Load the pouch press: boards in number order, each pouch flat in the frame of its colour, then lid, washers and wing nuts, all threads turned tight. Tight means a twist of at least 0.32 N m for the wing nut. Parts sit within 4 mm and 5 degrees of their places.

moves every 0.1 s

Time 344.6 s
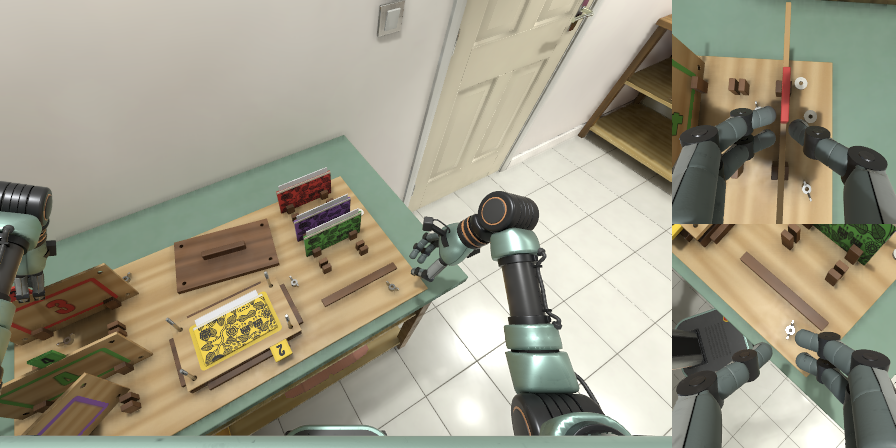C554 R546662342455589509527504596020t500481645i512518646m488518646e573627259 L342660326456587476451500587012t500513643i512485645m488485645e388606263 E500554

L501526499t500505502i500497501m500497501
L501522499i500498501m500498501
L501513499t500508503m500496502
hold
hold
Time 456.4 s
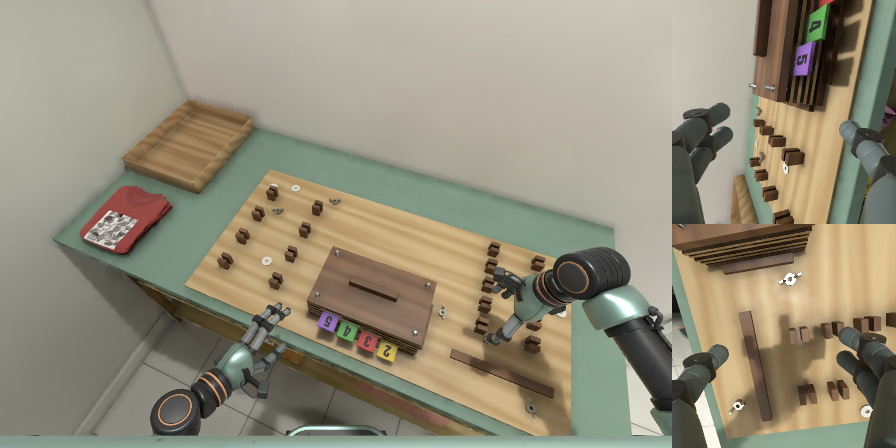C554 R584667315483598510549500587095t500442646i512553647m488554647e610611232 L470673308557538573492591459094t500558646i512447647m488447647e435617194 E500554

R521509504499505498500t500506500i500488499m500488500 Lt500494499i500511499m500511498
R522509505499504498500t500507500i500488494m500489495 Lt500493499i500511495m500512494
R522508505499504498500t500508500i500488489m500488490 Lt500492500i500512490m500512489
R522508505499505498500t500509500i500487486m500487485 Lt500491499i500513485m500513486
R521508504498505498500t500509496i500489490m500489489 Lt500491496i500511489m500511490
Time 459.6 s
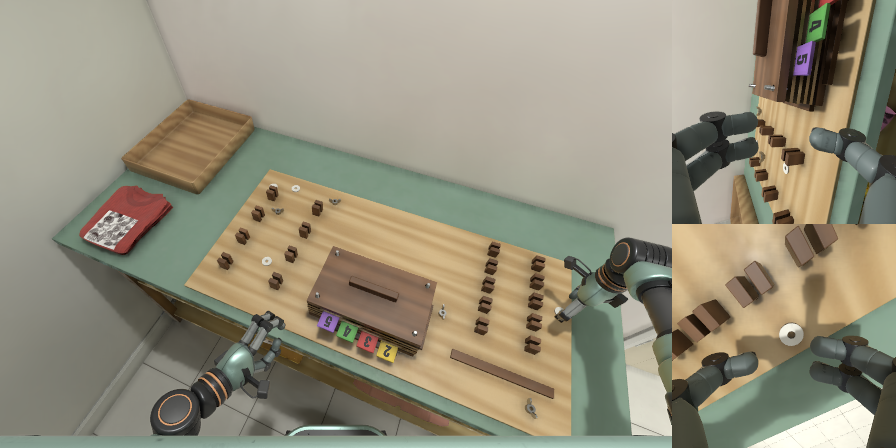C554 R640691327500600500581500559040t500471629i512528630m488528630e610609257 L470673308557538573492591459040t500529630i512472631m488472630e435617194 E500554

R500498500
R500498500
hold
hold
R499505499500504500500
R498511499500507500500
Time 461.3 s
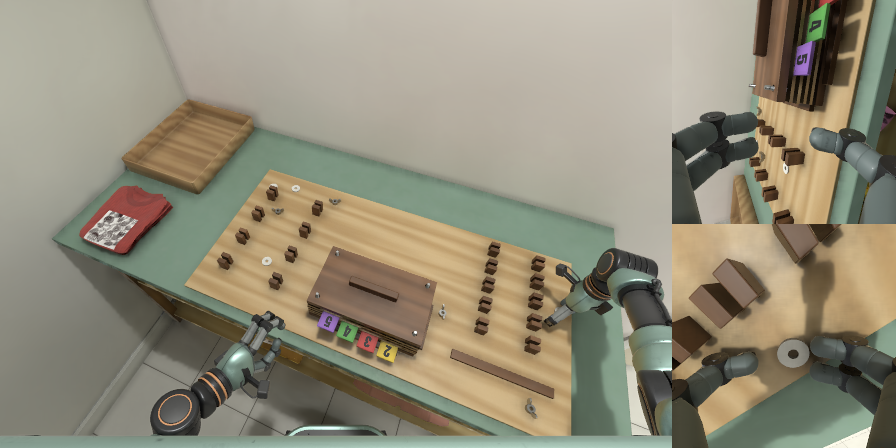C554 R640702327500600500585500553040t500471629i512528630m488528630e605611263 L470673308557538573492591459040t500529630i512472631m488472630e435617194 E500554

R499502499
R500502499
R500502500
R499502500
R499499499
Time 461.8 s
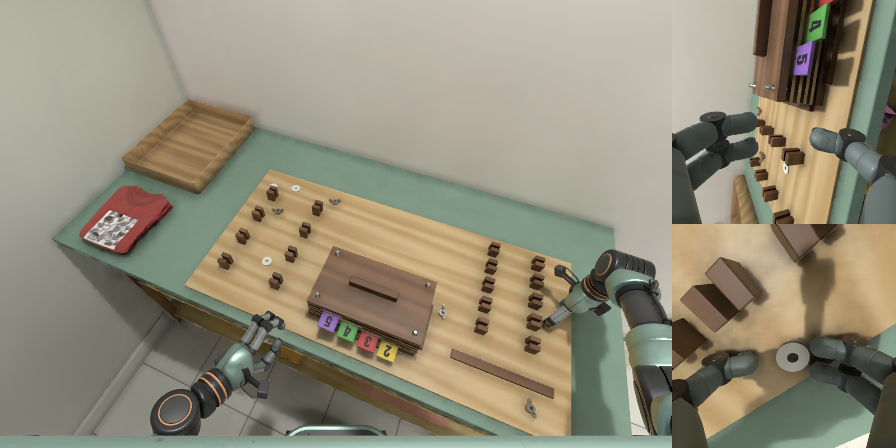C554 R640703328500600500585500553040t500471629i512528630m488528630e605611265 L470673308557538573492591459040t500529630i512472631m488472630e436617194 E500554

hold
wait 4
Ri500500501
Rt500504500i500496501m500496501
Rt500505500
R500500499i500495500m500495500
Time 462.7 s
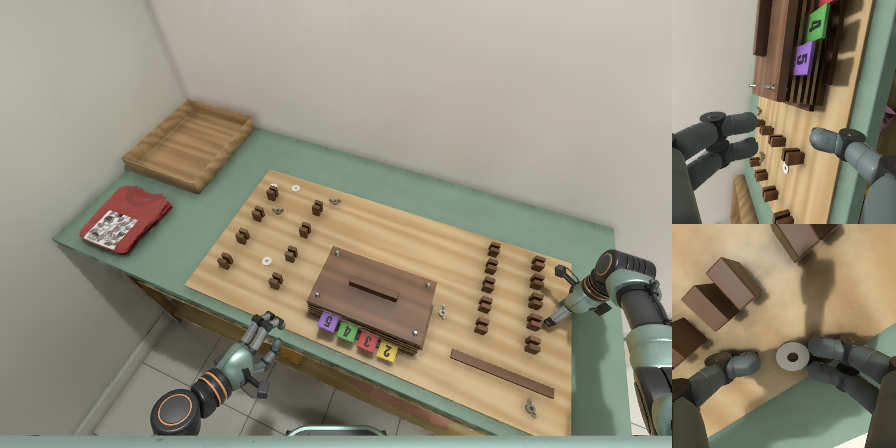C554 R640703327500600500585500553035t500474629i512526631m488526631e605611264 L470673308557538573492591459040t500529630i512472631m488472630e435617194 E500554

Rt500503500i500495500m500495500
Rt500502500i500495500m500495500
Rt500502500i500495500m500495500
Rt500503500i500495500m500495500
Rt500503500i500495500m500495500
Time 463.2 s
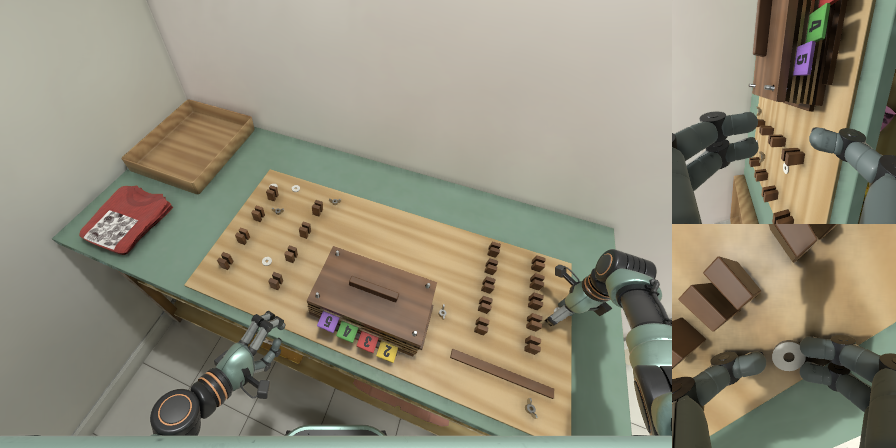C554 R640703327500600500585500553025t500478630i512520631m488519631e605611264 L470673308557538573492591459040t500529630i512472631m488472630e435617194 E500554

Rt500503500i500495500m500495500
Rt500504500i500495500m500495500
Rt500504500i500495500m500495500
Rt500500499i500499500m500499500
R499500499t500502498i500498498m500498498
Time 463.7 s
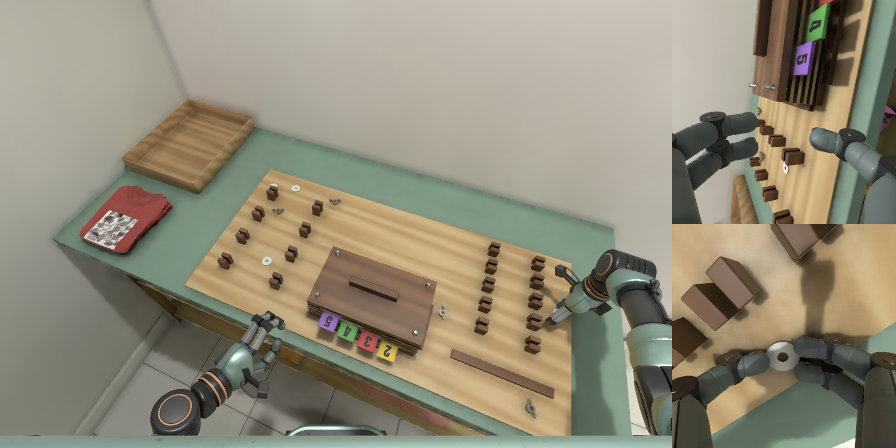C554 R640703328500600500585500553018t500480630i512515631m488515631e605611264 L470673308557538573492591459040t500529630i512472631m488472630e436617194 E500554

Rt500505497i500496497m500496497
Rt500506497i500495497m500495497
hold
Rt500507498i500494498m500494498
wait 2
R500494499 L496502509496501504500
R499487499 L493505521491502508500
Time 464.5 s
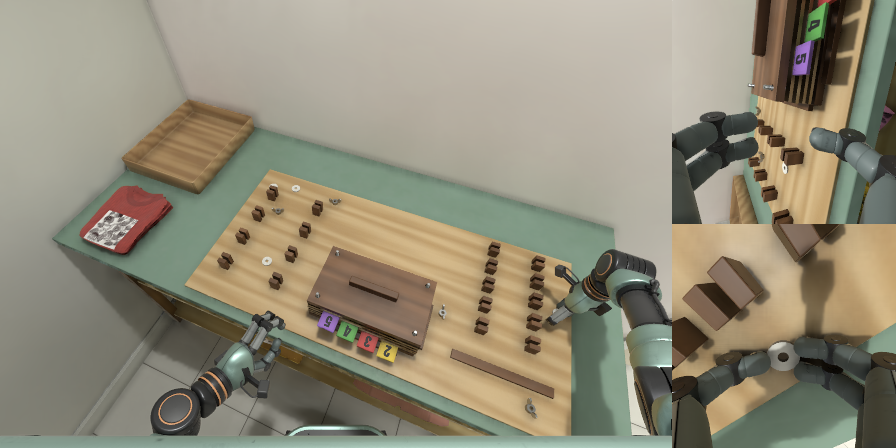C554 R640702327500600500585500553017t500481630i512515631m488515631e605611264 L470674310557541571490590457040t500529630i512472631m488472630e435617195 E500554

R496476501500499500500 L490507531487502512500
R488469501500498500500 L488509535484501514500
R472471502500497500500 L485511540481501516500
R455479502500495500500 L483512545479502518500
R446483504500494500500 L481513550477502520500
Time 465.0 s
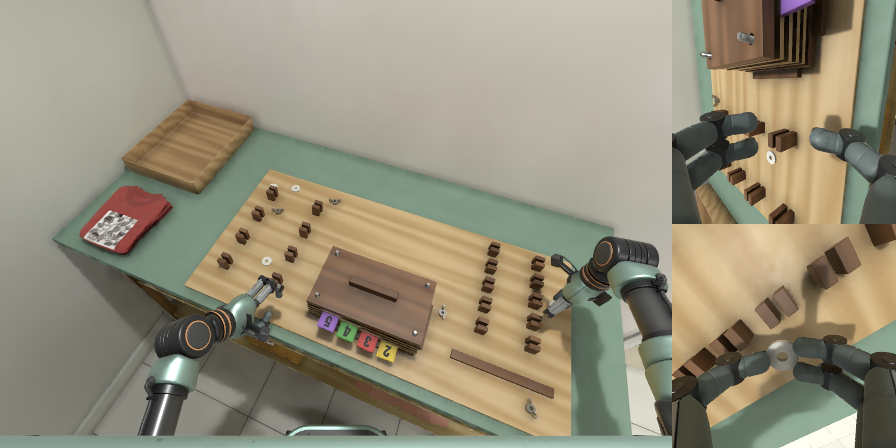C554 R629690328500600500582500557017t500481630i512515631m488515631e607612254 L463680329544573552467568434040t500529630i512472631m488472630e436628219 E500554

R445484504500494500500 L480514552477502521500
R446484504500494501500 L482514551477502521500
R448485504500494501500 L484513547478502520500
R450485503500494500500 L487510541481502517500
R450485502500494500500 L488508537484502515500
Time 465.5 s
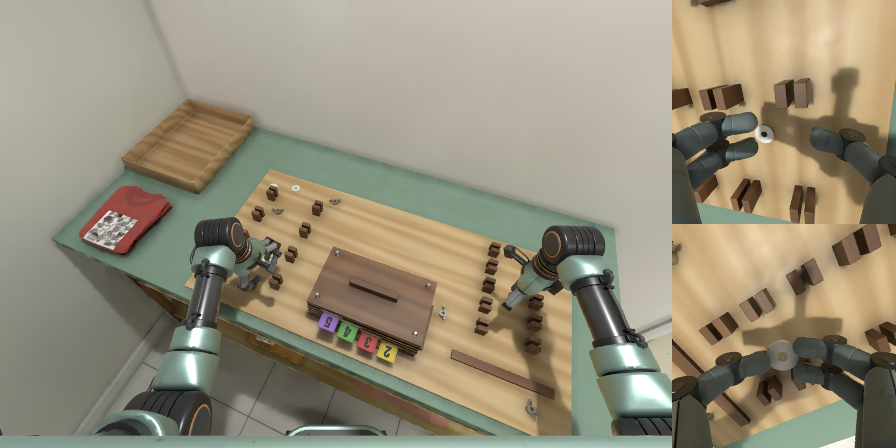C554 R601682330500600500576500565017t500481630i512515631m488515631e596620250 L454688353515597517448522418040t500529630i512472631m488472630e444626264 E500554

R450485503500494500500 L489508529487502513500
R446484504500494500500 L492506525489502511500
R446484504500494500500 L495504515493501507500
R446484504500494501500 L497501506497500503500
R448484503500494501500
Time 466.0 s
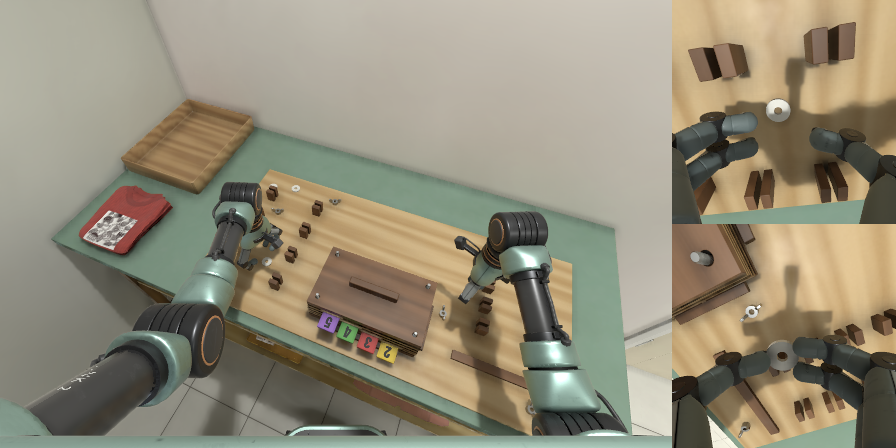C554 R574675332500600501568500573017t500481630i512515631m488515631e575627253 L451691364500600500444500417040t500529630i512472631m488472630e446615286 E500554

R450485502500494500500
R458487502500495500500
R470491502499497500500
R483494501499498500500
R493498500
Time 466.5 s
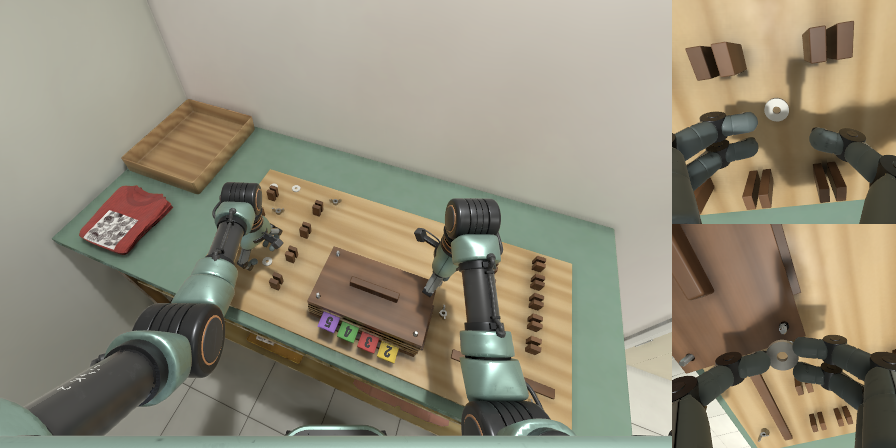C554 R556669334500600500562500578017t500480630i512515631m488515631e555628257 L451691364500600500444500417040t500529630i512472631m488472630e447615286 E500554

hold
hold
hold
hold
R498507502
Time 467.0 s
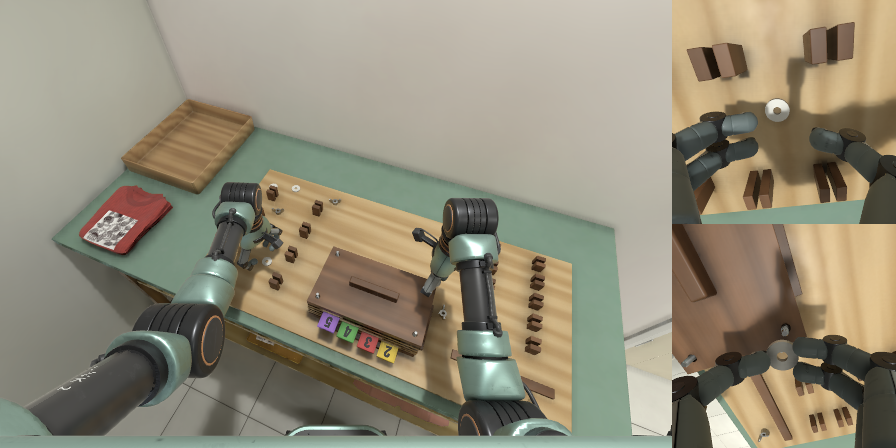C554 R555669334500600500562500578017t500480630i512515631m488515631e555628257 L451691364500600500444500417040t500529630i512472631m488472630e446615286 E500554

R497514504
R498516503
R499513501501500500500
R500510499
R500507499
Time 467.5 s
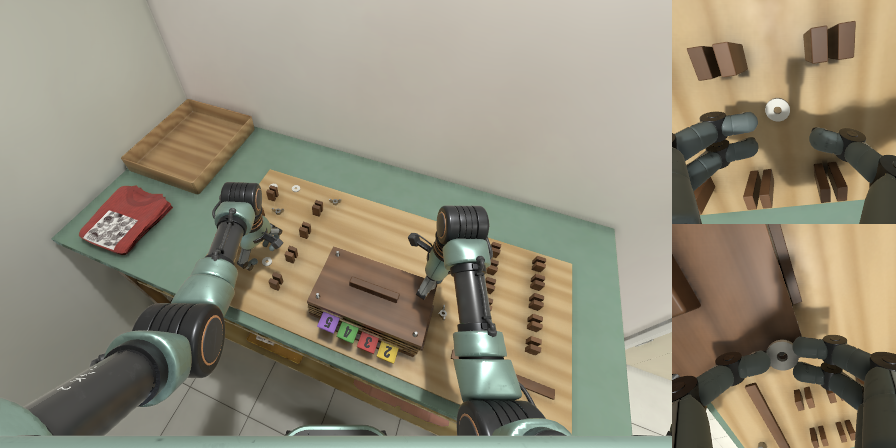C554 R554676336500600500562500578017t500480630i512515631m488515631e554628256 L451691364500600500444500417040t500529630i512472631m488472630e446615286 E500554

R500503499
hold
hold
L500509499500501500500
L500519498
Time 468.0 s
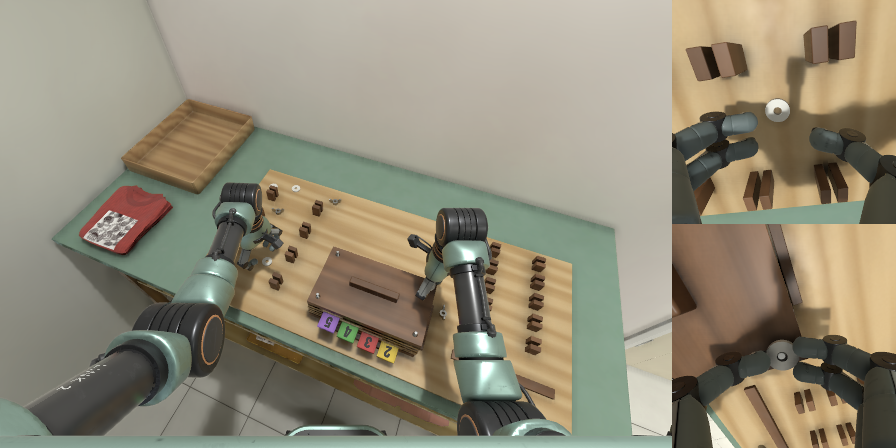C554 R554677336500600500562500578017t500480630i512515631m488515631e554628256 L451693364500600500444500417040t500529630i512472631m488472630e446614287 E500554

L500523498
L500521500
L500512500
hold
hold
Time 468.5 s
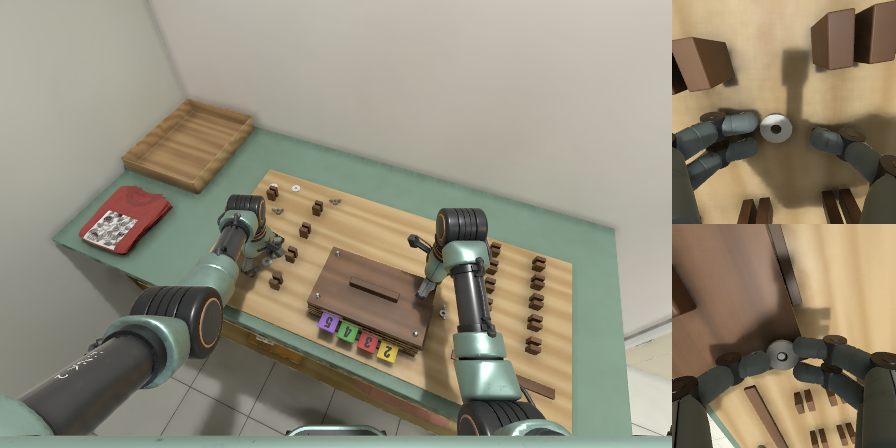C554 R554677336500600500562500578017t500480630i512515631m488515631e554628256 L451701364500600500444500417040t500529630i512472631m488472630e446611291 E500554

hold
hold
L500499498
L500500498
L500501498500501499500
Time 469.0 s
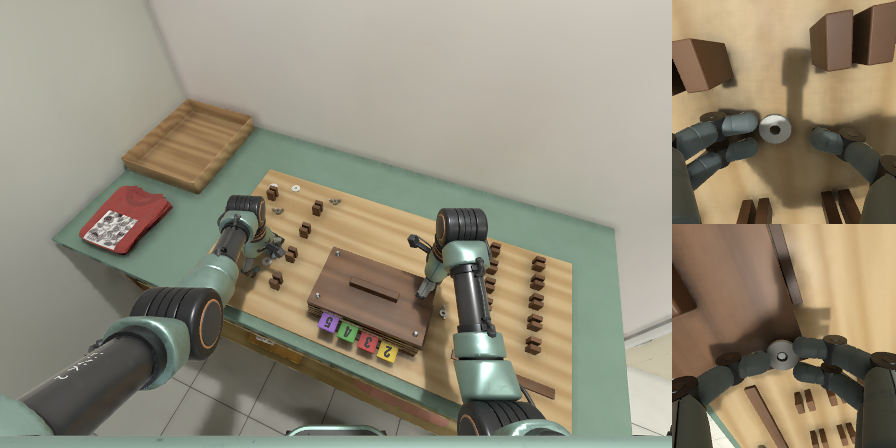C554 R554677336500600500562500578017t500480630i512515631m488515631e554628256 L451702364500600500443500418040t500529630i512472631m488472630e446611290 E500554

L500502498
L500502499
L500501499
L500501499
L500499499
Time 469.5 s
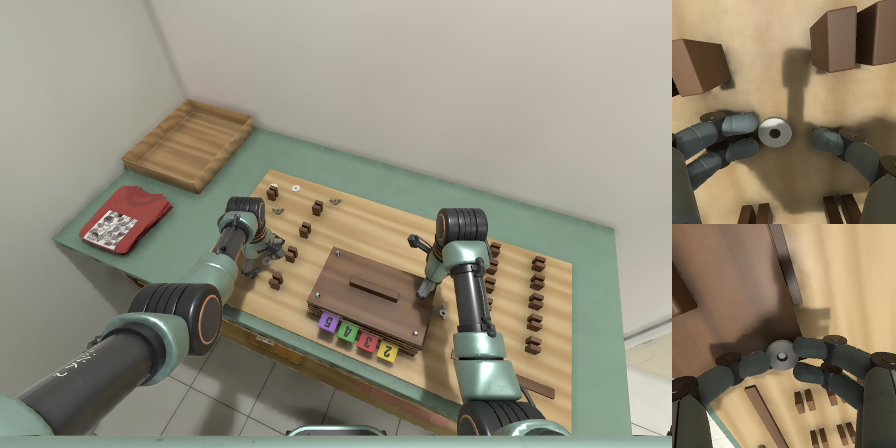C554 R554677336500600500562500578017t500480630i512515631m488515631e554628257 L451703364501600500443500418040t500529630i512472630m488472630e446610292 E500554

hold
hold
hold
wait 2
R500502499 L500499498501500501500
R500504499 L500500498501499501500t500496500i500504501m500504501
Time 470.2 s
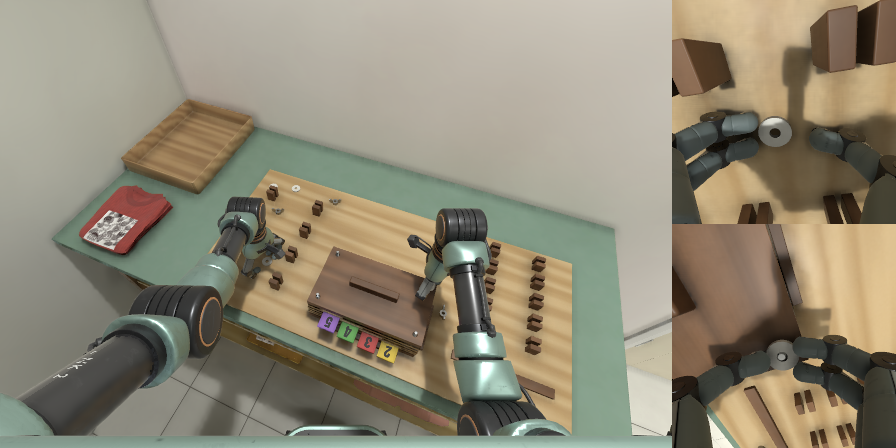C554 R554678336500600500562500578017t500480630i512515631m488515631e554628256 L451703364500600501443500418040t500529630i512472630m488472630e446611291 E500554

R500505499 Lt500495500i500505500
R500505499 Lm500505500
L499500498t500497500i500505500m500505500
Li500505500m500505500
Lt500498500i500505500m500505500
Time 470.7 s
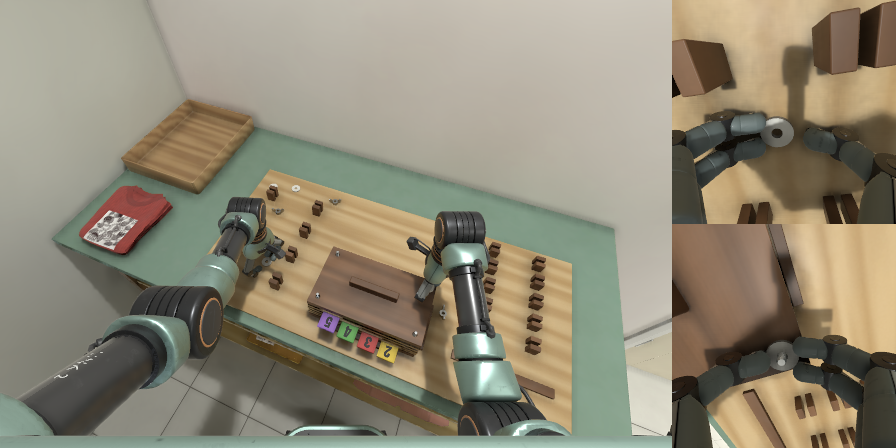C554 R554680336500600500562500578017t500480630i512515631m488515631e554628256 L451703364500600501444500417028t500524630i512479631m488479631e446611291 E500554

Lt500497500i500505500m500505500
Rt500507495 Lt500497500i500505500m500505500
Lt500496500i500505500m500505500
Lt500496500i500505500m500505500
Lt500496500i500505500m500505500
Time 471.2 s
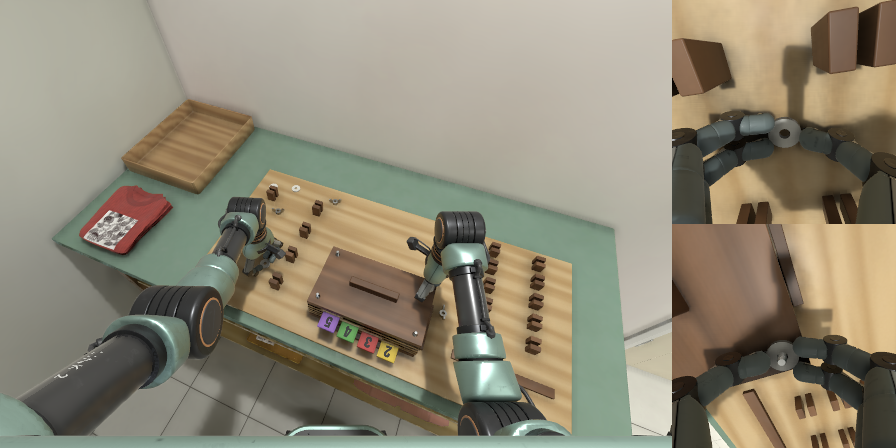C554 R554680336500600500562500578017t500481629i512515631m488515631e554628256 L451703364500600501444500417019t500521630i512485631m488485631e446611291 E500554

Lt500500499i500501499m500501499
Lt500497498i500502498m500502498
Lt500494497i500504497m500504497
Rt500505497i500496498m500496498 Lt500494497i500505498m500505498
Rt500502499i500499499m500499499 L500494499t500493498i500506498m500506498
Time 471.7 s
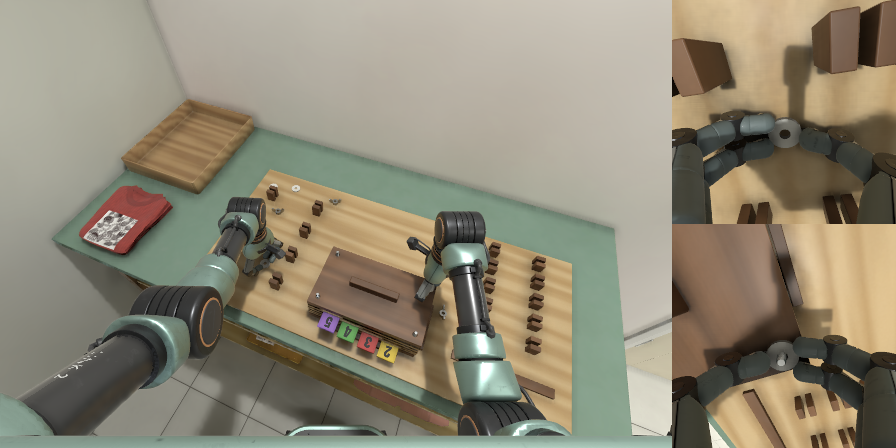C554 R554680336500600500562500578017t500480629i512515631m488515631e554628256 L451703364500600501444500417019t500520629i512485630m488485631e446611291 E500554

Rt500499500i500501500m500501500 L500487498
Rt500498500i500502500m500502500 L500476497t500493497
R500498499t500496500i500504500m500504500 L500467494m500506497
Rt500493500i500509500m500509500 L500461487
Rt500496500i500507500 L500460479
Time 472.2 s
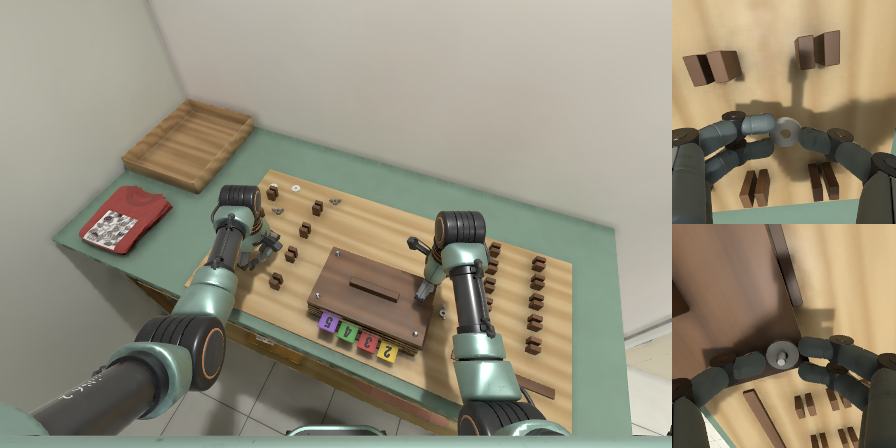C554 R554680336500600500562500578028t500475629i512521631m488521631e554628256 L451688360500600501444501417018t500520630i512486631m488485631e447617282 E500554

R500493498 L500459474
R500486499 L500459472
R500482499 L500465475
R500483499 L500475482
R500488499 L500485490
